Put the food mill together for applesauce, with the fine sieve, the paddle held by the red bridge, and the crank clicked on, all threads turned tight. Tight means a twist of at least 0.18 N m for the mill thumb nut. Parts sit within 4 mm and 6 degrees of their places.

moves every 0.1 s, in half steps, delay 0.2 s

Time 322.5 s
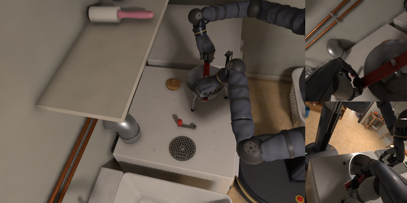C554 R539725469500600499542499409012t517527626i515565626m506544574r490540566l478539560e599689513 L529725414499600501600501491011t514471625i515434626m506457574r491460566l479461560e556696330

R500500498502600500500t499513496i501490497m500500497l501501497 L502500498500600498500t502488496i502512496m500500497l501500497
R502500498502608500500t499513497m500500497r500500497 L502498498500610500500t501487497i502513497m500500497r500500497l501499497
R500500498500604502500t500507499i500497500m500500497r500500497l501500498 L500500500500606500500t500488497i502514496m500500497r500500497l501500497e504476444
R500500500500598502500m500500497l500500498 L502500500500600500500m500500497l500500498e496446458
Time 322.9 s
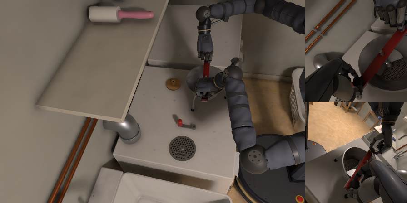C554 R539726469501600501492501400012t516527624i516564625m506544571r490540563l479540557e607688518 L529726413500600499583500444010t516470624i515433625m506457571r491460563l479461557e556693322

R500500500498592502500m500500497r500500497l500500498 L502500500502594498500m500500497r499500497l500500498e492434476
R500500500498588500500t502506499i500495499m500500497r500501498l500500498 L500498500502588498500
R500500500500588500500 L498498500500586500500m500500497r500499497l500499498
R500502500500588500500r500501499l500501499 L500500500500588500500
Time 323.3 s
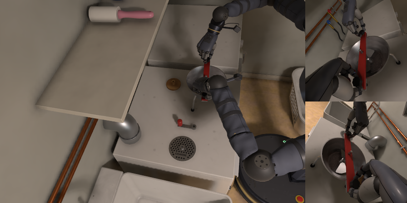C554 R539726468500600500428500430012t515528625i516566625m506544567r490540560l479540554e622683525 L529726413500600499525499403010t515470624i515434625m507457567r490460560l479461554e555684313

R502502500500590500500t502506498i501494498r500501499l500501499 L500500500500592498500
R502502502500594500500t502507498i501492498m500501499l500501499 L502500502500594500500m500499498r499499499l500499499e489498578
R500502502500602500500t501507498i501490497m500501498r500501498l500501499 L502500502500600500500
R502500502500604500500t501507498i501488496l500501498 L502498502500604500500
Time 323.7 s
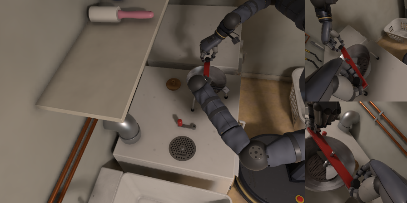C554 R539726468500600500401500488010t516530624i516567625m506544566r490541558l478541553e624682525 L529726413500600500460500408010t515470624i515434625m507456565r491459558l479460552e554686322

R502500504502572500500t500508498i501486496m500500498 L502498502500570500500m500499499r500499499l500499499
Rt501510497i502486496r499501499 L504498500500528500500
R504498500i501489497
R504498500500500500500t500512497i502488497
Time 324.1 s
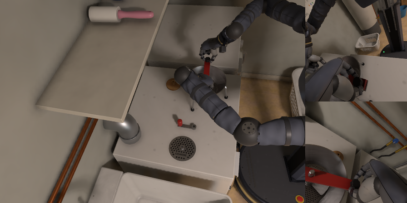C554 R538726468500600500411500546010t517529624i515565624m506545563r490542557l478542551e612689520 L528726413500600500416501446011t516471624i515435625m507455563r490458557l478458551e553683341

Rt500511497
Rt500509498i501490497 Lt501489497i501510498r500499500
R504498502t500503499i500496499 L502498500t500496499i500504499
R506498502500494498500t500499500i500501500 L502498502500494502500t500501500i500499500r500501500
R506500502500458498500t500498500i500502500 L502500502500456502500t500502500i500498500r500501500e496506450
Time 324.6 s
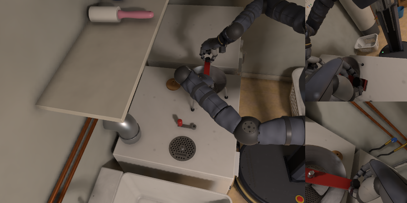C554 R538726468499600500412499547010t517530624i516565625m506545563r489543556l478542551e611689520 L529726413500600500415500447011t515471624i515435625m507455563r490458556l478458551e553683342

R504500502500416498500t500497500i500503500 L502500500500414502500t500503500i500497500
R504498500500400500500t499496500i500503500 L504498498500400500500t500503500i500495500
R502496500498402500500 L502498498502404500500t500503500i500497500e507502410
R498498500498408500500i500501500 L500500498502410500500i500499500
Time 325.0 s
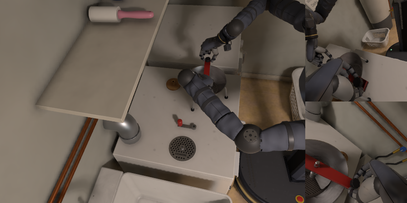C554 R539726469501600501402501518014t518528624i516568625m506545563r489543556l478542551e618686523 L529726414499600499436499423015t514474624i515433625m507455563r490458556l478458551e553684332

R496498500496412502500 L498500500502414500500t500502500i500499500m500501504r500500503l500501503
R498498500496416502500t500498500m500500502r500499501l500499501 L500500500502416500500m500502507r500501504
R498498502498416500500t499498500m500499506r500498504l500500503 L502498500502416500500m500502507l501502506e504492476
R498498500500414500500t498498500m500498507r500499503l500499504 L504500500502416500500i500499500m500500506r500501506l500501503e506532496
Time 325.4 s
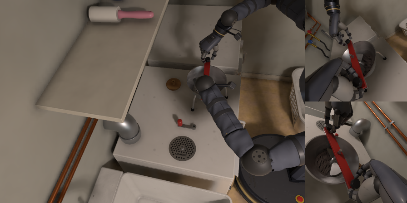C554 R539726468501600501413501451018t517525624i516571625m506545563r489543556l478542551e625682526 L529726413499600499499499400020t514477624i515430625m507455563r490458557l478458551e555683316

R498500500500412502500t498498500i499501500m500499507r500499507l501497504 L500500500500412500500t501501500m500500505l500500503e506558518
R498500498500404500500m500500505l501498505 L498500500500404498500m500500502r500500504l500500502
R500500500500396500500t499503500i499497500m500501504r500499505l501499505 L498500500500394500500t500496500i500503500m500500502r500500503l501501503
R500500500500392500500t500511500i501489500e410514455 L498500500500390500500t500488500i500511500
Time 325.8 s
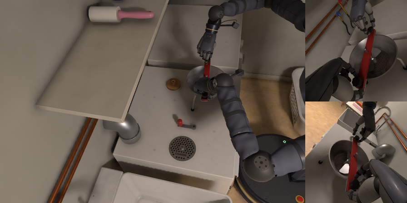C554 R539725469500600501459501409019t516523624i515571625m506543570r490541561l478540555e618685523 L529725413499600500558500418020t515478624i515428625m507457572r490460564l478460556e556688314

R500500500500396500500i501488500 L500500500500396500500r500500501
R500498498500434500500t500499500i500499500m500500501 L500500500498434500500t500501500i500501500
R500500498502484498500t499503498i501498498m500500499r500500499l500500499 L502502498498482500500t501499498i501503498m500500499r500500498l500500499
R500502498502544500500t498510497i501493497m500500497r500500497l501500497 L502502496498542500500t502493497i502508497m500500497r500500497l500500497
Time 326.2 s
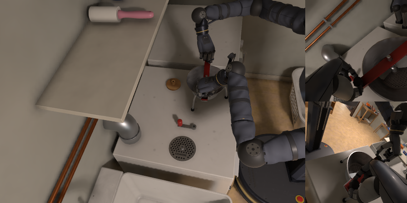C554 R539725469500600500534500406013t516527625i515565626m506544574r490540566l479539560e600689514 L529725414500600501598501482011t514471625i515433626m507457574r490460566l479461559e554690328

R500502498502588500500t499513496i502489496 L502502498498588500500t502489497i502511497r500500497l501500497
R502498500502606500500i501491497m500500497r500500497l501501497e590480549 L502500498498606500500m500500497r500500497
R502500500500606500500t502508499i500495499m500500497r500500497l501500497 L502500500500608500500t500489498i502512497m500500497r500500497l501499498
R502500500500600502500m500500497 L502500500500602498500i502513497m500500497r500500497l500500498e502464450
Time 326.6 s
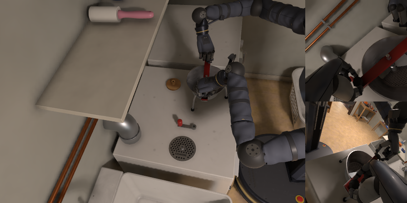C554 R539726469501600500512500401012t514527624i516564624m506544572r490540563l479539557e605689517 L529726413500600500592500461010t516470623i516433625m507457571r490460564l479461557e555690323

R502498500500592502500t504509498i500493498m500500497r500501497l500500498 L502500500500594498500m500500497r500500497l500500498e496446470
R502500500500588502500t504512497i501490497m500500497r500501497l500500498 L502500500502586500500i501514497m500500497r500500497l500500498
R502500500500586502500t505513497i502489497m500500497l500500498 L500500500502586500500
R502500498500586500500t504512497i502488497m500500497r500501498l500501498 L500500500500586500500t502489496i501513496m500500497r500499498l500499498
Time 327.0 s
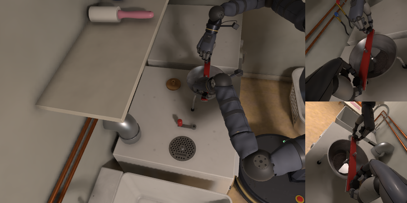C554 R539726469501600501441501419012t513528624i515564625m507544568r490540560l479539554e621683524 L529726413500600499541499409010t515469624i516433625m507457568r490460560l479461554e555684313

R504500498500588500500m500500497r500501498 L502502500500588500500
R504500498502590500500m500501498l500501499 L502502500500592500500e492506566
R504500498502596500500 L502500500500598500500t501487497i502511497m500499499r499499499l500499499
R502500498502604500500t505510497m500501499r500501499l500501499 L502500500500604500500
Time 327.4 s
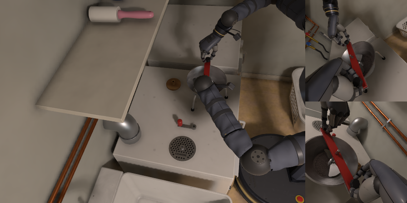C554 R539726469501600500404501471011t514529624i515565625m507544564r490541557l478540552e625682526 L529726413499600500478500402010t515471624i515435625m507456564r491459558l479460552e554686320

R502500498502594500500t503506499i501492498 L504500500500592500500t500492498i501506498
R504498498502552500500t500501500i500499500m500499500r500500501l500500501 L504498500500552500500t500499500i500501500m500501500r501500500l500501500
R504498498502498500500t499499500i500501500r500499501l500499501 L504498500498500502500t500501499i500498500m500501501r501501501l500501501e498492502
R504500498502442498500t500498500i500503500 L502500500498442502500t500502499i500497500e496504438
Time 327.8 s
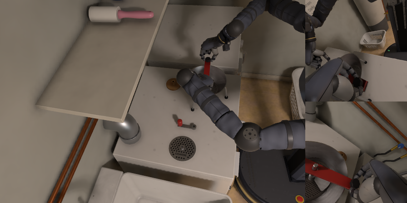C554 R539726469500600499408500540011t515529624i515566625m507545563r490542556l478541551e614688521 L529726413500600501420500440011t515472624i515435625m507456563r490459557l478459551e553684339

R504500500502408498500t500496500i500503500 L502500498500406502500t500502499i500496500
R502498500500402500500t500496500i500502500 L502500498502400500500
R500498500500406502500 L500498498502406500500t501501500
R498500502500410502500t500498500m500500502r500500501l501500501 L498498498502410500500i500499500m500500502r500500502l501500502e509484428
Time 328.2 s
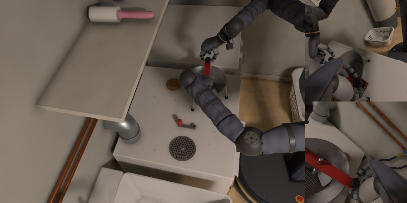C554 R540726469501600500400501510015t514527624i515570625m507544563r490541557l478541552e620685524 L529726414499600499442499419016t515475623i515432625m507457564r491459558l478460552e553685330

R498500504498412500500t501498500i500501500m500500506r500499504l500500503 L500498500502412500500t500502501i500498501m500500506l501502503
R498498502498414500500l501499503 L502500500502414500500r499499504l501501505e504482466
R498498500498412500500t501498501i500501500m500500506r500500506 L502500500500414500500t500502501m499500506r499500504e506520486
R500500498500410500500m500500505r500500504l501498503 L500500500500410500500i500499500m499500505r499500504l500500503e508556510
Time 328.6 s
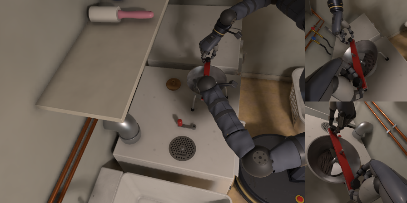C554 R540726469501600501416501445019t514524624i515571625m507544565r490541559l478540553e625682525 L529726413500600500506500400018t515476624i515430625m507457567r491460559l479460554e555682315

R500500498500404500500m500499504r500501503 L498500500500404500500t500501500m500500502r500500502e504552532
R500500500500398500500t500502500i500499500m499500503r500500503l500500504 L498500500500396500500t500499500i500502500m500499502r500500503l500500502
R500500500500392500500t500510500i500490500 L500500500500392500500t499490500i500511500
R500500500500390500500t500503499i500497499r500500501 L500500500500390500500t500488500i501512500
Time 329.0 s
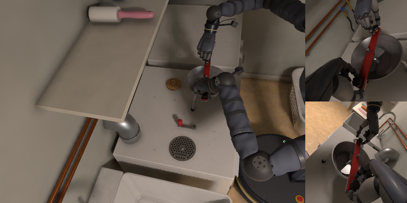C554 R539726468501600500469501405021t515522625i515572626m507544572r490540564l479538557e616686522 L529726413500600500566500425021t515478624i515428626m506457573r490459564l479461558e556690316

R500500498500416500500t501507498i501493498m500500499r500500499l500500499 L500502500500416500500t500499500i500503499
Rt500511497i501492497m500500497r500500497l501500497 L502502498498460500500t501500499i501505498m500500499r500500499l500500499
R502500498502520500500t500514496i501489497 L504502496498518500500t502494497i501509496m500500497r500500497l501500497
R502500498502574500500i501491498m500500497r500500497l501501497e558490536 L504500496498574500500t501489497i501513496
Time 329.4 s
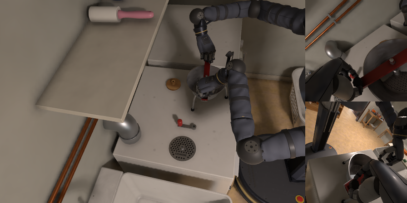C554 R539726469500600499540499408014t516526624i515566625m506544574r490540566l479539559e599690513 L529725414500600501599501488012t514471625i515433626m506456574r490459566l479461559e555692330

R502500498502602500500t500514497i501491498m500500497r500500497 L504500496498604500500t500491497m500500497r500500497l501499497
R502500498502608500500t502513497m500500497l500500498 L504498498498610500500t499490497i502515496m500500497r500500497l501499497e507484428
R502500498500602500500m500500497r500500497l500500498 L502500498500604500500m500500497e502466446
R502500498500594502500t504513497m500500497l500500498 L502500498502596500500m500500497r500500497l500500498e498454462
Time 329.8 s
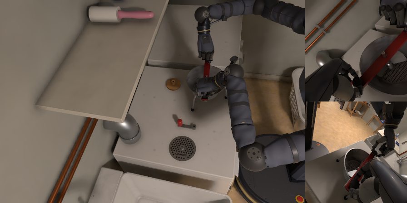C554 R539726469500600500500500400011t514528624i516564624m506544570r491540562l479540556e608689519 L529726414500600500587500450010t516470623i515434625m506456571r490459563l479461556e555692321

R502500500500588502500m500500497r500500497l500501498 L502498498502590498500m500500497l500500498e496460484
R502500500500586502500 L500498498500588498500m500500497r500499497l500500498
R504500498500586500500t504512497i501490497m500501497r499501498l500501498 L500498500500588500500
R504502498502588500500 L500498500502588500500m500500497r500499498l500499499
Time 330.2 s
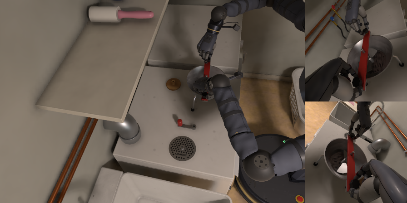C554 R539726469500600500434501425011t514528624i515564625m506544566r491540559l479540553e623683525 L529726413499600499533499405010t515470623i515435625m506456567r490460560l479460554e555684313

R504502498502592500500 L500498500502590498500
R502500498502594500500i502488497r500501499l500501499 L500498500500594500500
R502500498502600500500 L502500500500600500500t501488497i502512496m500499499r499499499l500499499
R502500500502604500500 L502500500500602500500e497478606
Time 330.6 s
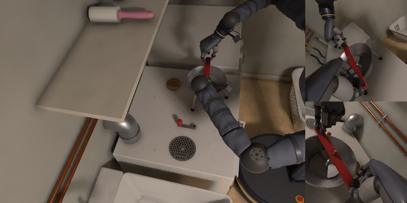C554 R539726469501600500402501480011t514530624i515566625m506545563r490541557l478541551e625682525 L529726413500600500468500405011t515471623i515436625m507456564r490458557l479459552e554686322

R502500500502572500500t505510497r500502499 L502498502500570500500
R504500498502528500500 L502498502500528502500
R504500498502506500500 L504498500500506502500
hold
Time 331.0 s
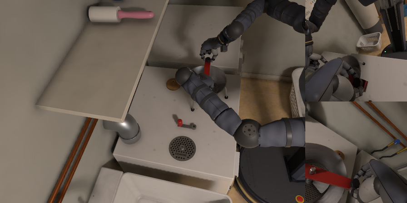C554 R539726469500600499410500545011t515529624i515565625m506545563r490542556l478542551e612689520 L529726414501600500417501444012t516472624i515437624m507455563r490458556l478458551e553684341

Rt502508498i501491497 Lt499490498i502508498r500499499
R504500498t501503499i501496499 Lt500496499i501503499
R504498496500492498500t500499500i500501500 L502498500498494502500t500501500i500499500r500501500
R504500498500456498500t500498500i500502500 L500498500498456502500t500502500i499498500r500501500
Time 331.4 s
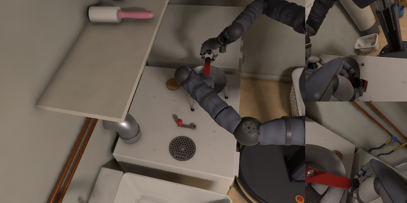C554 R539726469500600500412500547011t516530624i515566625m506545563r490543556l478542551e612690520 L529726413500600501415500447012t516473624i515437624m507455563r490458556l478458551e553683342

R504500498500416498500t500496500i500502500 L500500498500414502500t500502500i499497500e499518406
R504498498500400500500t500496500i500502500 L502500496502398500500t501502500i500496500
R502498498500400502500 L502498496502402500500t501502500e509502404
R498498502500406502500t500498500i500501500 L500498498502406500500t500501500i500498500m500501502r500500502l500501501
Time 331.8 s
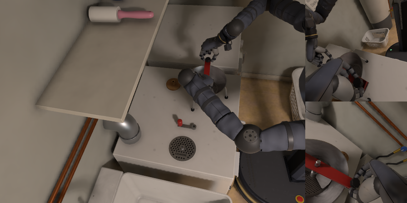C554 R540726468501600500402501518015t516528624i515570625m506545563r490543556l478542551e619686523 L529726414499600499436499423016t516476624i515434625m507455563r490458556l478458551e553685332

R496500504500410502500 L498500502502410500500t499501500i500498500m500501505r500500503
R498500504498412502500t499497500m500499505r500498504l500498504 L500500502502414500500r500500503l500501501
R498500502498412500500m500498507r500499503l500499503 L502500500500414500500t499501500i500498501m500500506r500500504l501501505e506506478
R500498498500410500500t499498501m500499509r500498507l501498506 L502500500500412500500i500498501m500500505r500500504l501501505e508546502
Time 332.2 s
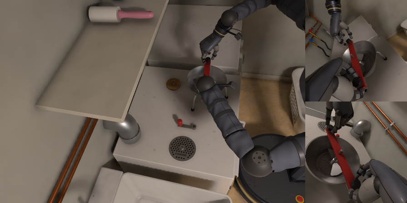C554 R540726468501600501414501450018t516525624i515571625m506545563r490543556l478542551e626682525 L529726413499600500501500400019t516477624i515431624m507456565r490458558l478459552e555684316

R500498498500406500500t500499501m500500506r500499504l500499503 L500500500502406500500m500500505l501501503e506556526
R500500500500400500500m500500502r500500504 L498500500502398500500m500501503r500500502l500500502
R500502500500394500500t500506500i500494500m500501502r500499504l500500503 L498500500500392500500t500494500i500507500m500500503r500502504l500500503
R500500500500390500500t500512500i501489500 L500500500498390500500t499489500i500512500
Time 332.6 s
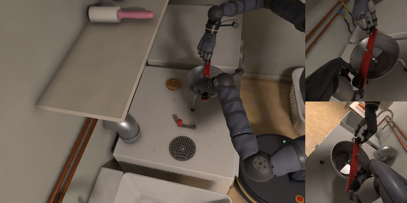C554 R540726468500600500463501407020t515522624i515572625m506543572r490541562l478539556e617686523 L530726413500600500562500421021t516478624i515429625m507456572r490458562l479461556e556690315

R500500500500406500500t500508500i501489500l501500503 L500500500498404500500t500489500i500506500r500501502
R500500498500448500500t499502499i500500499m500500501l501500501 L502502498498446500500t500501500i500503499
R500500496502502500500t499506497i501497498m500500499r500501498l501500499e496494500 L502502496498502500500t501497498i501506497m500500498r500499498l501500499
R500502496504558500500t499512496i501492497m500500497r500500497l500500497e544490528 L502502496498558500500t502492497i502512496m500500497r500500497l501500497
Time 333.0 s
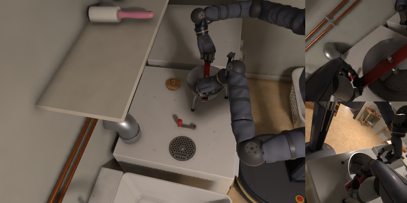C554 R540726469500600499537499407012t516527625i516564626m506544574r490540566l478539559e600691514 L529725414499600501599501486011t514471625i515433626m507456574r490460566l478461559e555693330

R502500496502596500500t499513496i501491497l501500497 L502502496498596498500t501490497i502513496m500500497r500500497
R504498498500608500500t501515496i501490497m500500497r500500497 L504500498500610498500t500489497i502514496m500500497r500500497l501500497
R502498498500606500500m500500497r500500497l501500498 L502500498500608500500m500500497r500500497e506484438
R500500498500596502500t504514497m500500497l500500498 L502500498502598500500m500500497r500500497l500500498e498456458
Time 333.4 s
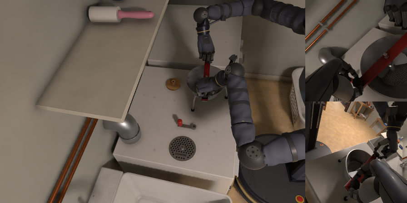C554 R539726468500600501506501400012t515527624i516563624m506544571r490540564l479539557e607689518 L529726413500600499590500456011t516471623i516434625m507456572r490460563l479460557e555692323

R502500500500590502500m500500497r500500497l500500498 L502500498502590500500m500500497r500500497l500500498e494450478
R504500500500586502500m500500497l500500498 L500500500502588500500
R502500500500586500500t504512497m500500497r500500497l500501498 L500498500500588500500m500500497r500499497l500499498
R502500500500586500500 L500500500500588498500
